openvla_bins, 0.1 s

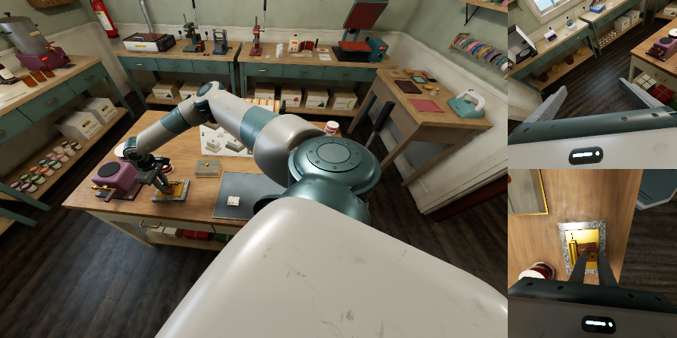R -424 91 811, 0 63 78, -18 76 -62, 24. L -566 387 -41, -72 7 69, 56 -53 63, 128. Base. Head -59 51. Camera 769, 0 -63 -78

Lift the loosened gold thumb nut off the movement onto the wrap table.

131 124 123 128 138 140 28 128 128 128 128 128 128 255 128 128 128 128 128
